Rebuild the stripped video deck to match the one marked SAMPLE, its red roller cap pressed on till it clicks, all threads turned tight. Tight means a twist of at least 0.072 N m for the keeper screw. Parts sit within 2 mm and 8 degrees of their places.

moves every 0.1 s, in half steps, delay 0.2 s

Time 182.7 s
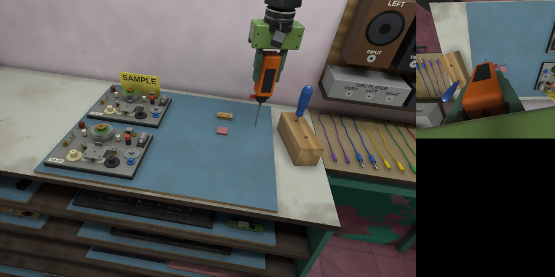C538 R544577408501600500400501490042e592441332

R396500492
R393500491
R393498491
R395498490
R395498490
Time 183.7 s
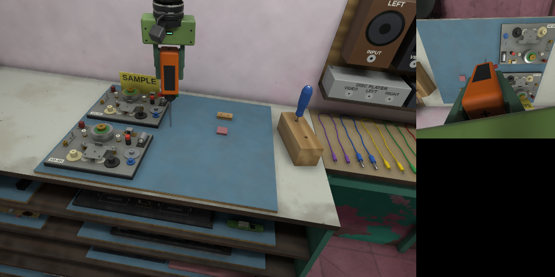C538 R482577402501600500400501491042e558457333

R394500493
R396500492
R395500490
R395504490
R395512490
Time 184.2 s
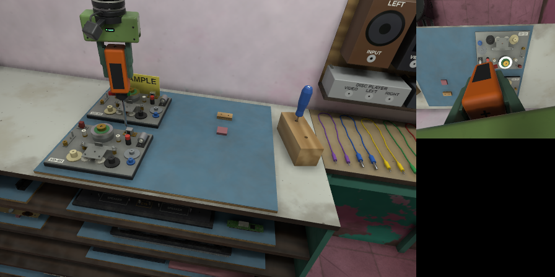C538 R452577399501600500400501491042e540471333

R403528493
R417540492
R448544496
R477540499
R494520501
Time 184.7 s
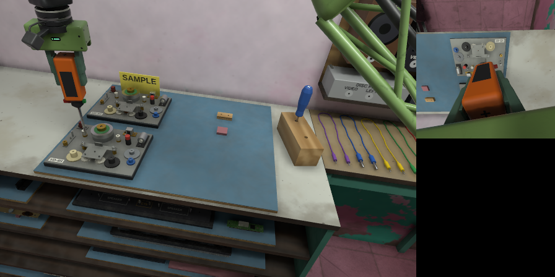C538 R427584396501600500400501490042e521491334

hold
R502496499
hold
R500500500
R503504501
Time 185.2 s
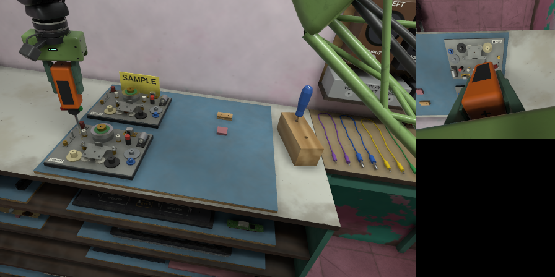C538 R425589396500600500400500490042e518495335

R503508501
R500510500
R500508500
R502508499
R503508501
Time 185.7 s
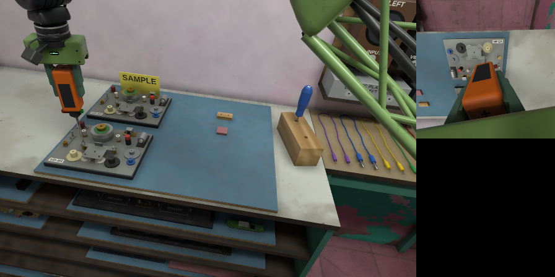C538 R425591396500600500400500490042e518496335

R500510500
hold
hold
hold
R501510502
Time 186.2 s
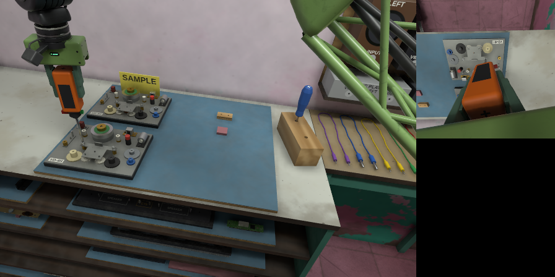C538 R425591396500600500400500490042e518496335

hold
hold
hold
R500510500
hold
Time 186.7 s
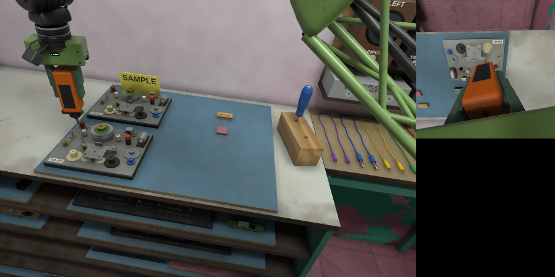C538 R425591396500600500400500490042e518496335

hold
R501510502
hold
hold
hold
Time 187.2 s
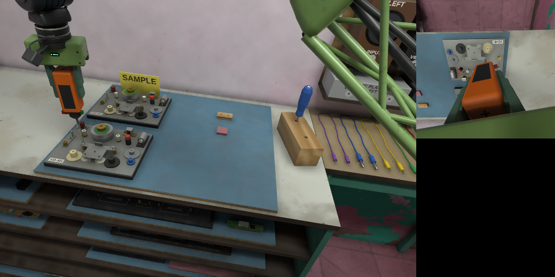C538 R425591396500600500400500490042e518496335

R500512500
hold
hold
hold
hold
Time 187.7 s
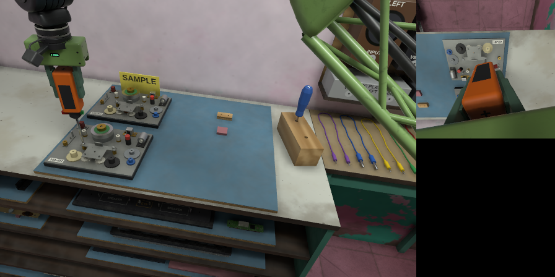C538 R425591396500600500400500490042e518496335

hold
hold
hold
hold
R501510502
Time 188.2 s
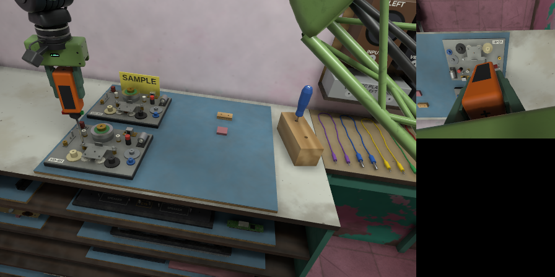C538 R425592396500600500400500490042e518496335

hold
hold
hold
R500512500
hold
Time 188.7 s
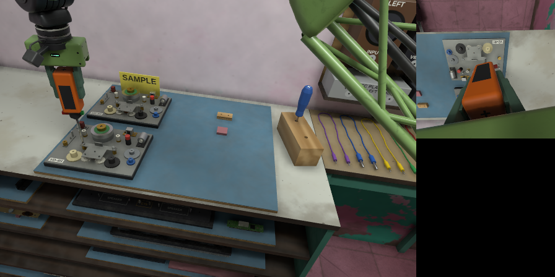C538 R425592396500600500400500490042e518496336

hold
hold
hold
R501510502
hold
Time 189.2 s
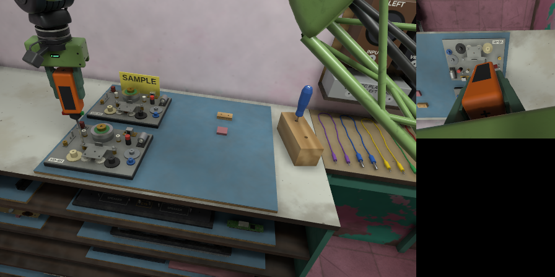C538 R425592396500600500400500490042e518496335

hold
hold
hold
hold
hold
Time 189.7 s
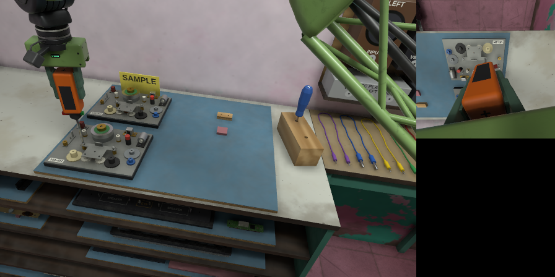C538 R425592396500600500401500489042e518496335

hold
R501506502
R501504502
R501502502500502500500
R501500502
R500498500502496499500
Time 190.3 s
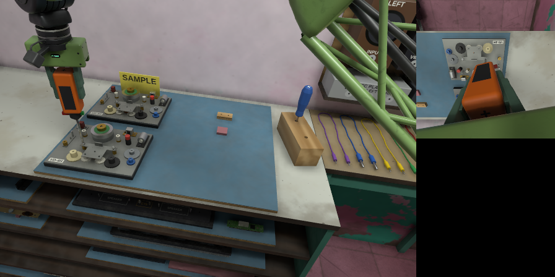C538 R425592396500600500401500489042e518496336

R500498500502490499500
R500496500502490499500
R501494502500492500500
R501488502
R500486500
